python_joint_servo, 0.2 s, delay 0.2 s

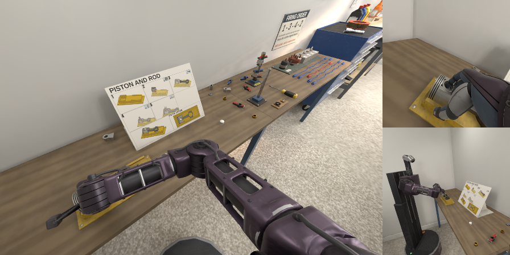R joints 64 -12 -94 100 29 -71 91, 314 297 81, -17 32 -93, 86 52 2, 31, tips 13 10 104, 13 70 105, 6 37 62, -8 34 55, -18 33 50. Torso joints 647. Base. Camera 129 -12 569, 69 -9 -72, -13 -99 0
arm.servo_j([1.119, -0.203, -1.638, 1.737, 0.515, -1.247, 1.589])
arm.gripper.move(0.031)
arm.move_thumb(0.013, 0.010, 0.104)
arm.move_index(0.013, 0.070, 0.105)
arm.move_middle(0.006, 0.037, 0.062)
arm.move_ring(-0.008, 0.034, 0.055)
arm.move_little(-0.018, 0.033, 0.050)
torso.move(0.647)
base.move(0.000, 0.000, 0.000)

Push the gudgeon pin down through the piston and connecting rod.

arm.servo_j([1.134, -0.209, -1.616, 1.747, 0.550, -1.274, 1.580])
arm.gripper.move(0.029)
arm.move_thumb(0.013, 0.009, 0.104)
arm.move_index(0.012, 0.065, 0.105)
arm.move_ring(-0.008, 0.034, 0.056)
